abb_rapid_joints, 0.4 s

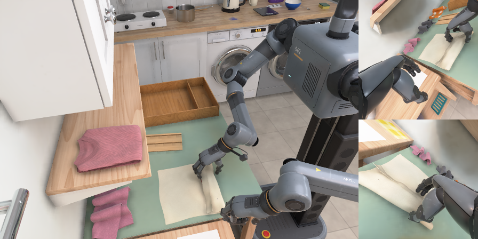R joints 42 19 -80 95 3 -80 91, 494 86 856, 5 0 -100, 100 1 5, 59, tips 17 9 124, 27 84 125, 6 85 124, -13 40 66. L joints -18 61 4 127 59 -58 2, 460 354 963, -1 -1 -100, -92 40 0, 59, tips 16 -9 124, 27 -84 125, 6 -84 125, -13 -41 67. Torso joints 736. Base. Camera 681 720 1699, -9 -76 -64, -99 16 -5
T_ROB_R: MoveAbsJ [42.2,19.0,-80.2,94.8,3.4,-79.8,90.7], vmax, fine, tool0;
T_ROB_R: g_MoveTo 59.0;
T_ROB_R: Set_thumb [16.8,8.9,123.7];
T_ROB_R: Set_index [27.0,84.2,124.6];
T_ROB_R: Set_middle [5.6,84.6,124.3];
T_ROB_R: Set_ring [-13.1,40.4,66.2];
T_ROB_L: MoveAbsJ [-18.4,60.6,4.4,127.3,59.0,-58.2,1.8], vmax, fine, tool0;
T_ROB_L: g_MoveTo 58.6;
T_ROB_L: Set_thumb [16.3,-9.3,123.6];
T_ROB_L: Set_index [27.0,-84.4,124.6];
T_ROB_L: Set_middle [5.6,-84.4,124.5];
T_ROB_L: Set_ring [-13.1,-40.7,66.9];
Set_torso [735.5];
Set_base [0.0,0.0,0.0];

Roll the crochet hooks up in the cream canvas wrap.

T_ROB_R: MoveAbsJ [42.4,19.1,-79.7,95.6,3.8,-80.6,90.2], vmax, fine, tool0;
T_ROB_R: g_MoveTo 62.0;
T_ROB_R: Set_thumb [16.9,7.7,123.6];
T_ROB_R: Set_index [27.4,85.8,124.5];
T_ROB_R: Set_middle [5.6,86.1,124.1];
T_ROB_R: Set_ring [-13.4,40.5,67.0];
T_ROB_L: g_MoveTo 59.1;
T_ROB_L: Set_thumb [16.4,-9.7,123.5];
T_ROB_L: Set_index [26.8,-83.9,124.5];
T_ROB_L: Set_middle [5.6,-84.6,124.5];
T_ROB_L: Set_ring [-13.4,-40.7,67.0];
